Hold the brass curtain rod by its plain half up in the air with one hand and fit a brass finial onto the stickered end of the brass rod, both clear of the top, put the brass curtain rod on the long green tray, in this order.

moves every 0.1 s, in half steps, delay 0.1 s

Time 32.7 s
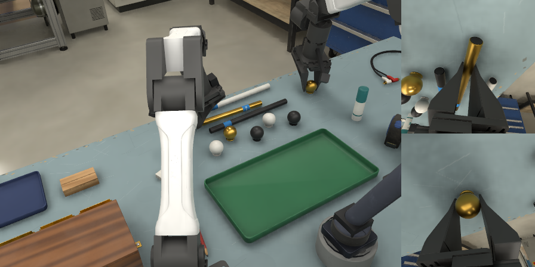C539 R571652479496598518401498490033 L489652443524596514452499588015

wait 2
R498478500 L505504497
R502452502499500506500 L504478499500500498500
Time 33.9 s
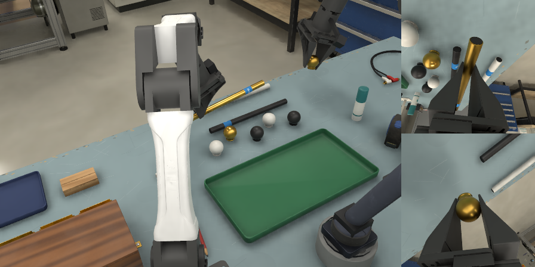C539 R566629473465594498407465490032 L492638437533591525446497584015

R473410453480494543500 L533462433514490481500
R471416445480496543500 L537464432516490481500
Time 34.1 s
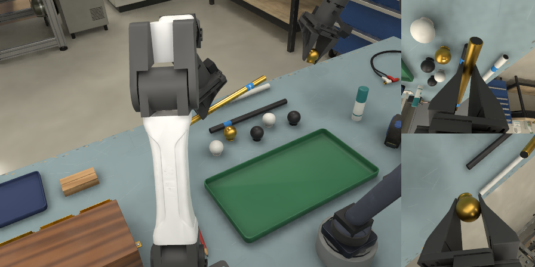C539 R564622470454589491412454491032 L494635431536589529442497582015

R465424437479494540500 L539466433516492481500
R456430431477492540500 L539472435517492479500
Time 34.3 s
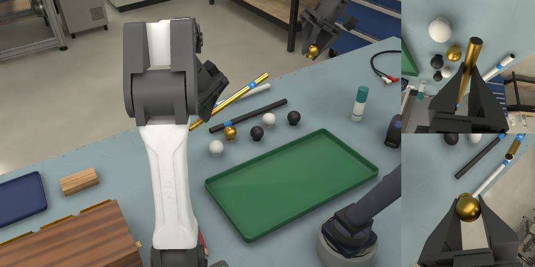C539 R561616465445582485418443493032 L496633425539586533439497580015

R452442428475492540500 L534480440514492481500
R447450431475494542500 L531486443514490481500
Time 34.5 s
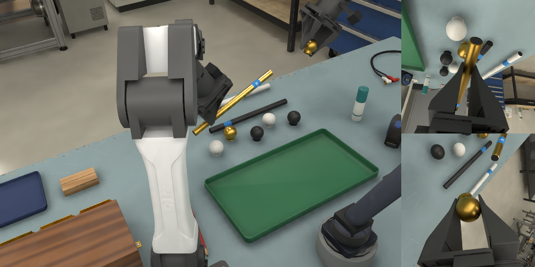C539 R558611460436574478425434496032 L499631420543582538437497578015

R443458430477494542500 L529488449514492485500
R444466428477496542500 L528488455511494486500
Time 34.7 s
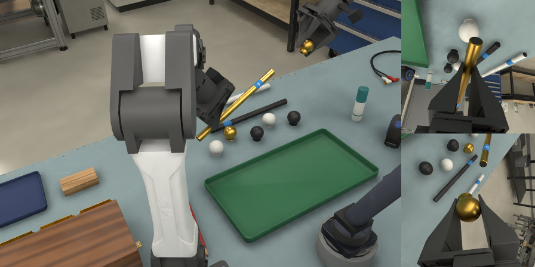C539 R553607454428564472433425500032 L501631415545579541435498576015

R447476433480496535500 L525488462511496488500
R455488443486496526500 L520490472509496488500
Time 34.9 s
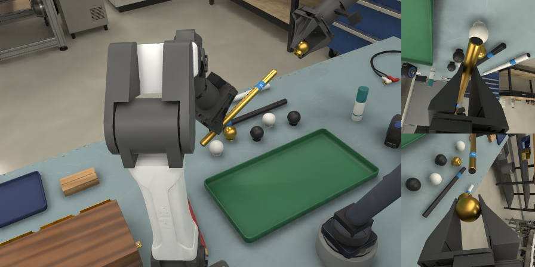C539 R549605449422553467442418505032 L503630411547577544433498574015

R466492460492496517500 L514492481508498491500
R481494475
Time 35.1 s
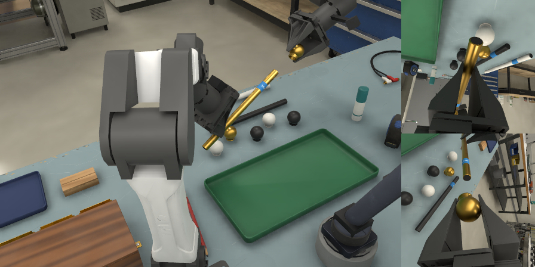C539 R545605445419547464448415507032 L504630408548575546432499573015

R491492486497500505500
hold
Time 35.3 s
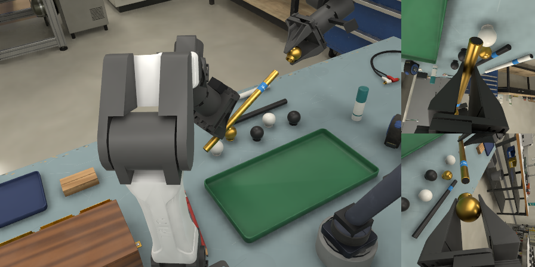C539 R544605443419545463449414507032 L504630407548575546432499573015

hold
R495492493499500504500
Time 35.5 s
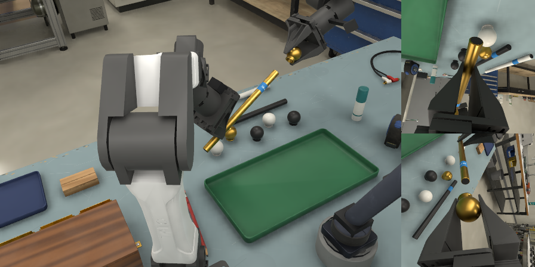C539 R544605443419545464449414508032 L504630407548575546432499573015

R488496487498504510500
R479500483497510516500
